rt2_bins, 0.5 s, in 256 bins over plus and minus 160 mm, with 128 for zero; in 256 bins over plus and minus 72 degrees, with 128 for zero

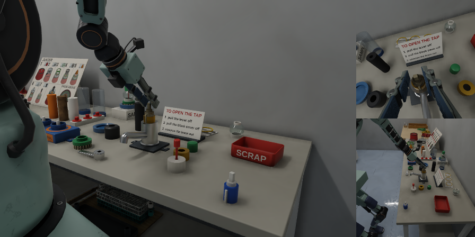R 548 352 154, 71 12 -70, 16 -99 0, 32. Camera 12 -234 299, 73 63 -25, 66 -76 1

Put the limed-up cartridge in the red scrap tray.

0 128 128 128 128 128 128 255
